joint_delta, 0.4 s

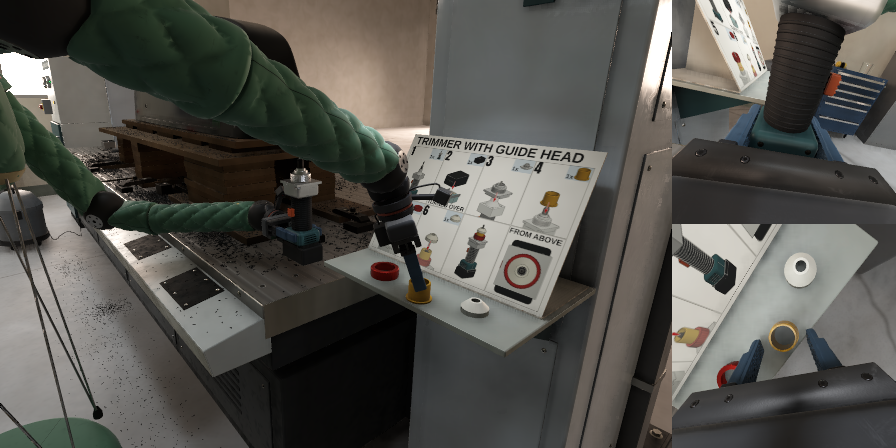R joints 12 90 -36 97 -113 56 63, 620 -816 147, 23 -24 -94, -72 -70 0, 60. L joints 30 -6 -54 73 -75 40 -83, 657 -455 126, -7 -100 0, -100 7 0, 64. Torso joints 772. Base. Camera 43 -1217 461, 65 69 -30, 73 -69 0

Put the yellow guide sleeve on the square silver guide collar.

R499476500479484498492500 L500501500502500500501490 B500500500
